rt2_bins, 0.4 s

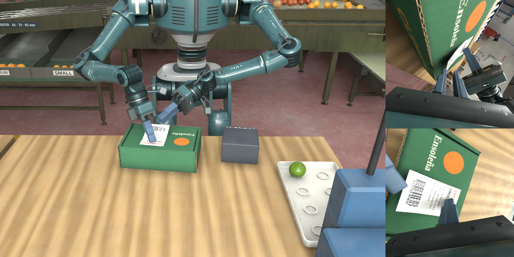R 521 -173 94, 26 28 -92, 88 34 35, 0. L 425 -136 115, 45 -77 -45, 57 -14 81, 16. Base. Camera 1518 -134 692, -87 8 -49, 9 100 1

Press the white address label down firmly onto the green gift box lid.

0 124 129 142 128 128 128 255 128 179 154 128 128 128 127 128 128 128
